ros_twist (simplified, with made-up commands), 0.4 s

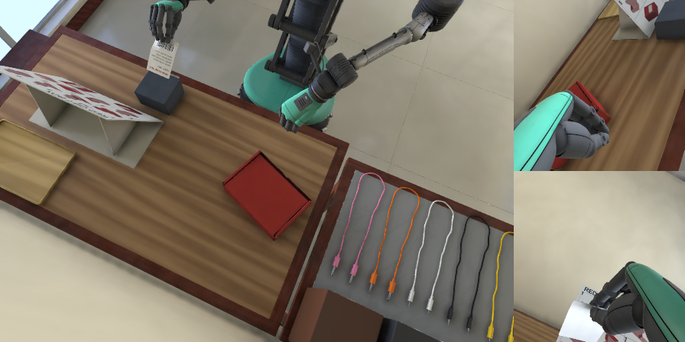R 585 -277 218, 87 27 -42, 43 0 90, 0, tips 14 40 124, 20 50 125, 4 53 124, -13 53 121, -28 49 109. L 639 158 175, -10 -5 -99, -83 55 5, 0, tips 16 -45 124, 21 -54 125, 4 -48 124, -13 -51 121, -27 -53 109. Base. Camera 1095 249 975, -31 -12 -94, -44 90 3

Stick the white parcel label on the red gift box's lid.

right_twist: {linear: {x: 0.000, y: 0.000, z: 0.000}, angular: {x: 0.00, y: 0.00, z: 0.00}}
right_gripper: {position: 0.000}
right_thumb: {thumb_x: 0.000, thumb_y: 0.000, thumb_z: 0.000}
right_index: {index_x: 0.000, index_y: 0.000, index_z: 0.000}
right_middle: {middle_x: 0.000, middle_y: 0.000, middle_z: 0.000}
right_ring: {ring_x: 0.000, ring_y: 0.000, ring_z: 0.000}
right_little: {little_x: 0.000, little_y: 0.000, little_z: 0.000}
left_twist: {linear: {x: 0.000, y: 0.000, z: 0.000}, angular: {x: 0.00, y: 0.00, z: 0.00}}
left_gripper: {position: 0.000}
left_thumb: {thumb_x: 0.000, thumb_y: 0.000, thumb_z: 0.000}
left_index: {index_x: 0.000, index_y: 0.000, index_z: 0.000}
left_middle: {middle_x: 0.000, middle_y: 0.000, middle_z: 0.000}
left_ring: {ring_x: 0.000, ring_y: 0.000, ring_z: 0.000}
left_little: {little_x: 0.000, little_y: 0.000, little_z: 0.000}
cmd_vel: {linear: {x: 0.120, y: 0.223}, angular: {z: -0.167}}
